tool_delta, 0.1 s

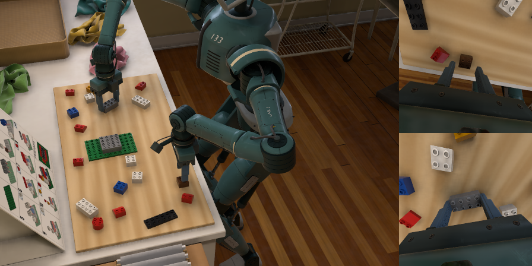R -295 1203 1538, 0 100 1, 65 -1 76, 63. L -21 1167 1165, 0 100 0, -26 0 96, 46. Base. Camera 2035, 2 66 75, 100 -3 0

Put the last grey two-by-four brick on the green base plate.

R500499484500500500487 L500500500 B500500500
